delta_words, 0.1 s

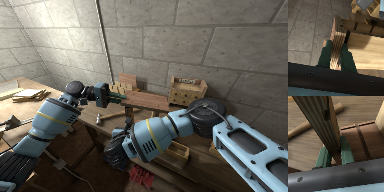R -77 439 346, 6 46 89, 100 0 -6, 18. L -96 266 357, 98 18 -8, -18 98 1, 18. Base. Head -4 35. Camera 1331, 0 57 82, 100 0 0

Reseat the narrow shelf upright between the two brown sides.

R right 2 tipright 1 close 17 L left 1 tipaway 0 close 18 B500500500 E501500
